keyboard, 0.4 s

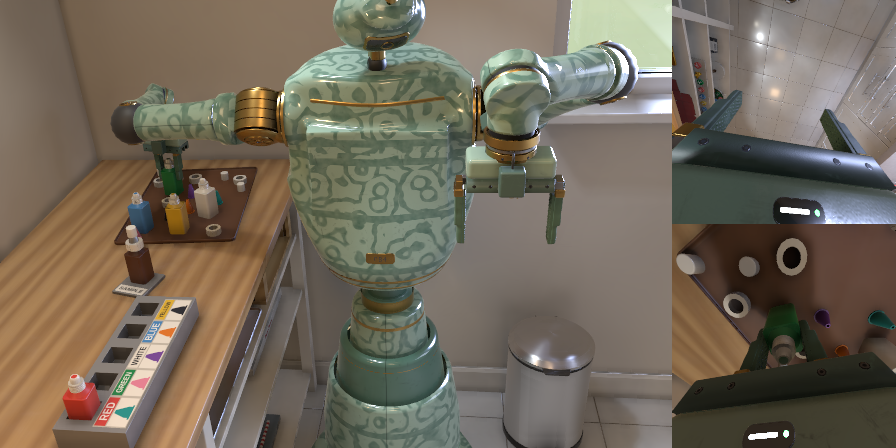R -500 805 1759, -2 100 0, 95 1 -30, 41. L 201 506 850, 0 100 0, 99 0 -12, 110. Base. Camera 1746, -3 49 87, 100 6 0

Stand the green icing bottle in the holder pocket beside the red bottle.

R> r11 x3
